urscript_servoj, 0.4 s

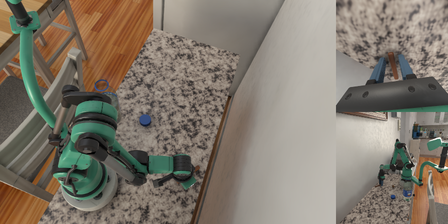R joints 24 26 165 4 84 -35, 241 -91 834, 13 3 -99, -19 98 0, 27. Camera 96 -217 1534, 25 43 -87, 91 -41 6
servoj([0.4133, 0.4470, 2.8857, 0.0776, 1.4587, -0.6066])
rq_move(163)

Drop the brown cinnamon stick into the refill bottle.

rq_move(253)
